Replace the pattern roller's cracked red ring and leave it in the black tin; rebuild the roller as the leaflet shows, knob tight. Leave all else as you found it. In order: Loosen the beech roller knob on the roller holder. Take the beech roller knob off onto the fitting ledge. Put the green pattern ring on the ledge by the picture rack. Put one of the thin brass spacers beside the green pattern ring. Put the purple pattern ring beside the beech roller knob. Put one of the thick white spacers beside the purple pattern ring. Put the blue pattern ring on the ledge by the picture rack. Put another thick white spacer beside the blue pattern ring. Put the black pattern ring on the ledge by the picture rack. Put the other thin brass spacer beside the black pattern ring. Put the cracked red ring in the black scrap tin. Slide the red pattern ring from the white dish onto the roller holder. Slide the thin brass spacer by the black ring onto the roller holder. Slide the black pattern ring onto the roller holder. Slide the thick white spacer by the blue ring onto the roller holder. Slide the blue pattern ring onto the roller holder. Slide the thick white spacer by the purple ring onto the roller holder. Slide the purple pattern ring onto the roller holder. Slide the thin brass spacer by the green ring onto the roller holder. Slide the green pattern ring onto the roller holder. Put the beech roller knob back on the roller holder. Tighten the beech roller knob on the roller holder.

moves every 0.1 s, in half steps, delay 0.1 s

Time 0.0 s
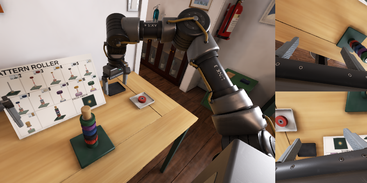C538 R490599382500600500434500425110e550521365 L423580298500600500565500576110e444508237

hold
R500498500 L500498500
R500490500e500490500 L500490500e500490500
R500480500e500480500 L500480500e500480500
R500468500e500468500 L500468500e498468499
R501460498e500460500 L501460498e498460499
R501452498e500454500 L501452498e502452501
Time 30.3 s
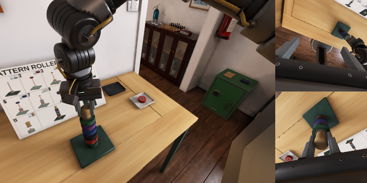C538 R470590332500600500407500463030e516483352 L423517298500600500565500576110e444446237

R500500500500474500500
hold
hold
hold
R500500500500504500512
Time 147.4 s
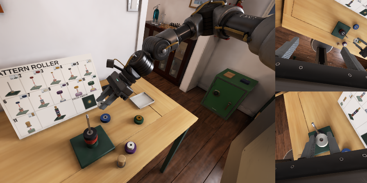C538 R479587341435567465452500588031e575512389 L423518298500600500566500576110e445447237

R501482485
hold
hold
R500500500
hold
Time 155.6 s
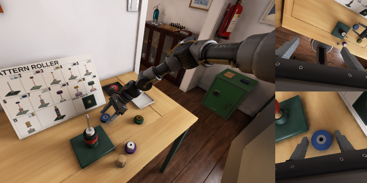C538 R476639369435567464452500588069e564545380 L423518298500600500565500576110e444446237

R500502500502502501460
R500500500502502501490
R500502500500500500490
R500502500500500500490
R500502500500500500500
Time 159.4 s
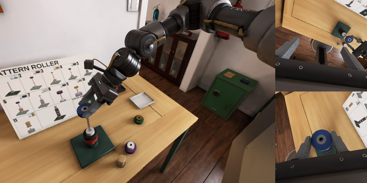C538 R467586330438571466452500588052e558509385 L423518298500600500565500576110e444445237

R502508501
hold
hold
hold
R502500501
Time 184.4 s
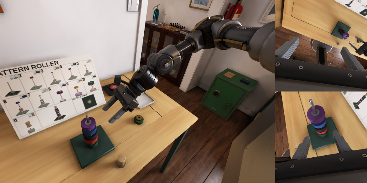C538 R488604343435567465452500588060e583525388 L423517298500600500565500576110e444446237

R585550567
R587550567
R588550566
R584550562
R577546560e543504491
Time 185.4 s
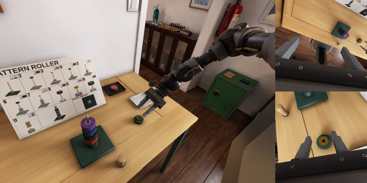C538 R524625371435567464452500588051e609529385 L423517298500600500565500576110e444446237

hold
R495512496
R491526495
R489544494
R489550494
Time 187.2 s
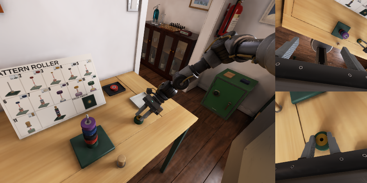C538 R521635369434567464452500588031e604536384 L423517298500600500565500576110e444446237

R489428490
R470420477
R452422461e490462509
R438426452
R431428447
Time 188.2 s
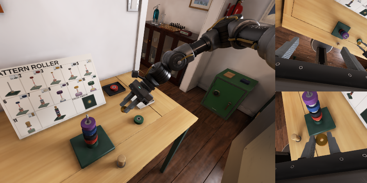C538 R497600351435567464452500588031e594521389 L423517298500600500565500576110e444446237

R430428445e425460504
R436434451e430462502
R443442455e437472498 Le502500501
R460458468
R475470479
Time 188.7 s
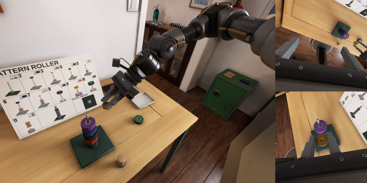C538 R481584339435567464452500588031e578513389 L423517298500600500565500576110e445446237

R489488490
R497494497
hold
hold
hold
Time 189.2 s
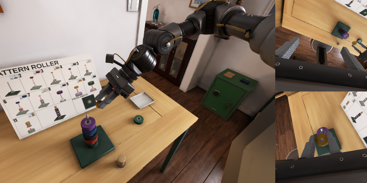C538 R479582337435567464452500588031e576512389 L423517298500600500565500576110e445446237

R489500494501500498500
R479500489502500494500
R461498478505500491500
R449500470506500489500
R453512471505500491500
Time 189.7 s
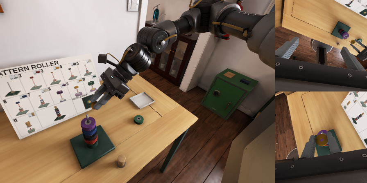C538 R473582334438571466452500587031e566510387 L423517298500600500565500576110e445446237

R465522480504502493500
R484528490
R497526497
R502518501
hold
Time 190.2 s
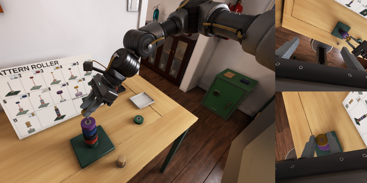C538 R468587331440573467452500588031e558512385 L423517298500600500565500576110e445446237

R501502498
hold
hold
hold
hold
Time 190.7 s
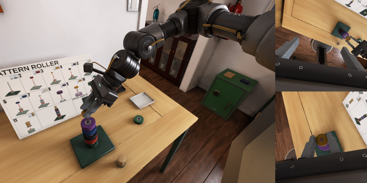C538 R468588331440573467452500588031e558513385 L423517298500600500565500576110e445446237

R501498503
hold
hold
hold
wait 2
R501504498
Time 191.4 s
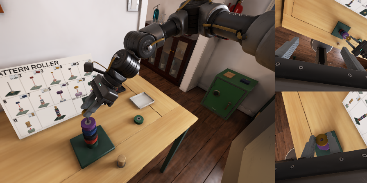C538 R468588331440573467452500588031e558513385 L423517298500600500565500576110e445446237

R501508498
R501510498
R500510500
R500510500
R498510499
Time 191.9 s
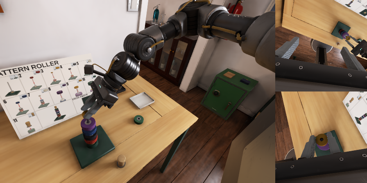C538 R468590331440573467452500588031e558514385 L423517298500600500565500576110e445446237

R498510499
R498510499
R500510500
R501510498e496500499
R501510498
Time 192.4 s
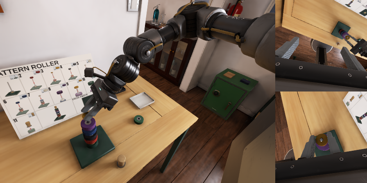C538 R468592331440573467452500588031e558516385 L423517298500600500565500576110e445446237

R500508500
hold
R500502500
hold
hold
R500504500498498506500
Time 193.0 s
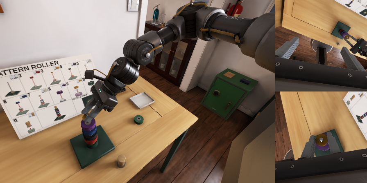C538 R468594331440573467452500588031e557516385 L423517298500600500565500576110e444446237

R502512501495498509500
R502520501494500511500
R502524501494502511500
R501520503
R502512501
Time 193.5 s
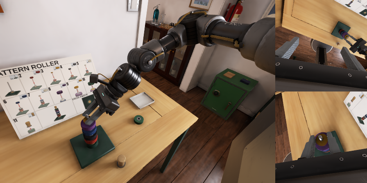C538 R468598331435568465452500588031e561522385 L423517298500600500565500576110e444446237

hold
R500502500500500500500
R500500500
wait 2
R500500500500500500510
R500500500500500500509
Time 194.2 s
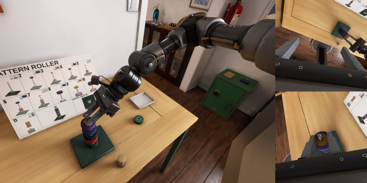C538 R468599331435567465452500588031e562524385 L423517298500600500565500576110e444446237

hold
hold
R506498502500500500530
R515494507
R532488517
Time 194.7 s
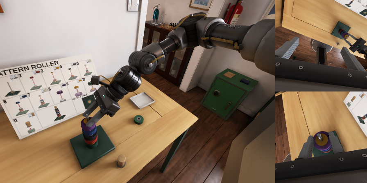C538 R468599331435567464452500588040e562524385 L423517298500600500565500576110e444446237

R553484531
R568494542
R574514548
R577536553e580506508
R576550557
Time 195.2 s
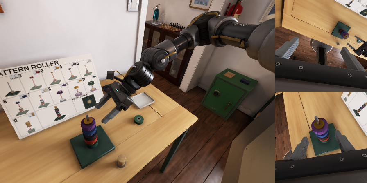C538 R481598339435567465452500588070e577523388 L423517298500600500565500576110e444446237

R575556559
R576558557
R576560557
R578560558
R575560559
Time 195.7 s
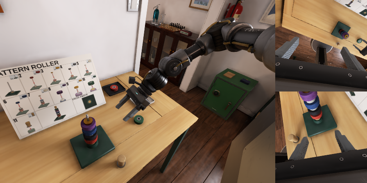C538 R500612353435567464452500588070e595527388 L423517298500600500565500576110e445446237

R577560560
R572556556e537512491
R566550550e523512493
R554542541
R537528527
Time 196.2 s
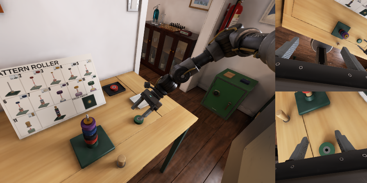C538 R520627368435567464452500588070e606531385 L423517298500600500565500576110e444446237

R520516515
hold
hold
hold
hold
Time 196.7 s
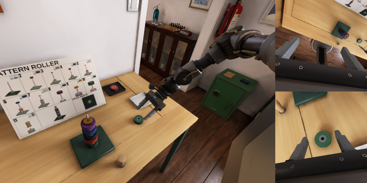C538 R524630371435567464452500588070e607532385 L423517298500600500565500576110e444446237

hold
hold
R499500497
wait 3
R494512498
R491526495
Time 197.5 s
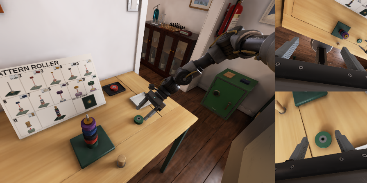C538 R524630370435567465452500588070e607532385 L423517298500600500565500576110e444446237

R487542494
R487548494
R491540495
R495522496500500500460
R498510499500500500460
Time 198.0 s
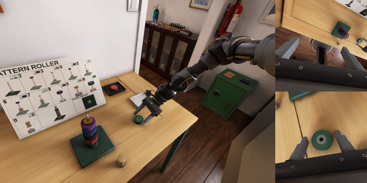C538 R521640369435567464452500588070e601539384 L423517298500600500565500576110e444446237

R500504500500500500460
R500502500500500500460
R500500500502500501490
R500500500500500500490
R500500500500500500490
hold
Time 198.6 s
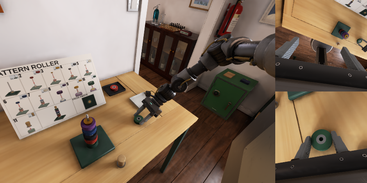C538 R521640369435567464452500588051e601539384 L423517298500600500565500576110e444446237

hold
hold
R500488500
R499474497
R495448496
R489428490
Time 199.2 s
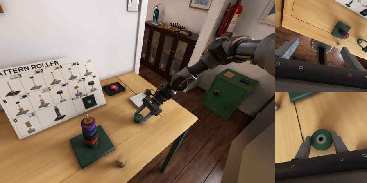C538 R521637369435567464452500588051e602538384 L423517298500600500565500576110e444446237

R472418478
R456418462e499456510
R442420453e482464511
R437420449e475466511
R435420448e467468510
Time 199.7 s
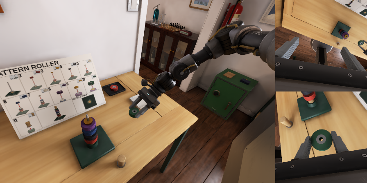C538 R511617362435567464452500588051e603528386 L423517298500600500565500576110e444446237

R436422447e463474509
R436422447e457470509
R438422447
R435420448
R435422448
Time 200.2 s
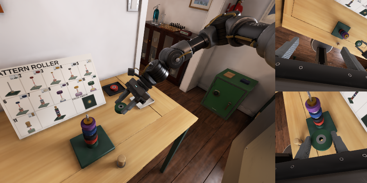C538 R495598349435567464452500588051e594520389 L423517298500600500565500576110e444446237

R440430452
R447436457
R462452468
R477470480
R491486490
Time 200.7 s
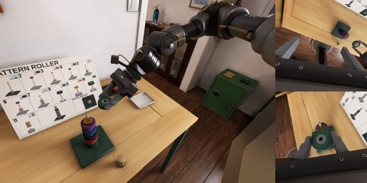C538 R482583339435567464452500588051e581513389 L423517298500600500565500576110e444446237

hold
hold
hold
hold
R487500494
R475500485501500498500
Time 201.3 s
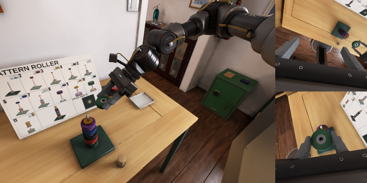C538 R482582338435567464452500588051e579512389 L423517298500600500565500576110e444446237

R454500474504500495500e429484491
R439502467504500493500
R440510465504500493500
R455520472
R477526486
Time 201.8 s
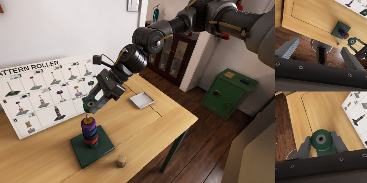C538 R471583333438570465452500587051e564510387 L423517298500600500565500576110e444446237

R495528496
R501518503
R502508501500500500500
hold
hold
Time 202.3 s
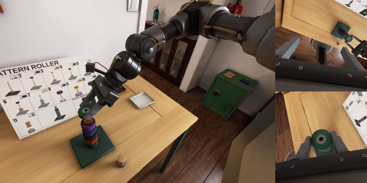C538 R468588331438571466452500588051e559514385 L423517298500600500565500576110e444446237

hold
R502500501
R502504501
R502508501
R501510498
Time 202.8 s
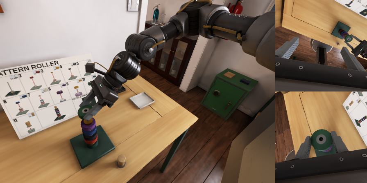C538 R468589331438571466452500588051e559514385 L423517298500600500565500576110e444446237

R499510497
R498510499
R498510499
R500512500
R500512500
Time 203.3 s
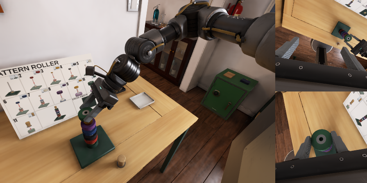C538 R467591331438571466452500588051e559516385 L423517298500600500565500576110e444446237

R500510500
R499508497
R498508499
R498508499
R500508500499500504500
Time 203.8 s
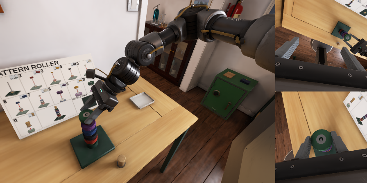C538 R468594331438571466452500588051e559518385 L423517298500600500565500576110e444446237

R500508500498500506500
R500508500496500505500
R500506500496500505500
R502508501
R502508501499500504500
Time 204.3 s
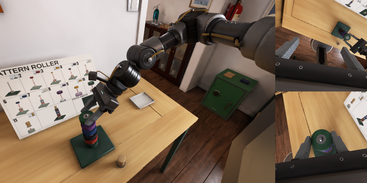C538 R468596331436568464452500588051e561522385 L423517298500600500565500576110e444446237

R500506500
R500506500
hold
hold
hold
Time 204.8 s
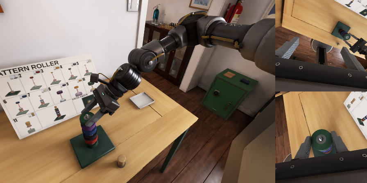C538 R468597331435567464452500588051e562523385 L423517298500600500565500576110e444446237

R501500498500500500510
R501500498500500500509
hold
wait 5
R502498501
R511494506
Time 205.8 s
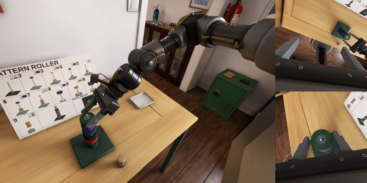C538 R468597331435567464452500588060e562523385 L423517298500600500565500576110e444446237

R525490515
R547488524501500496500e542480512
R569490528504500493490e552472514
R583510516510500482500e539468511
R592538497517500470500e505470504
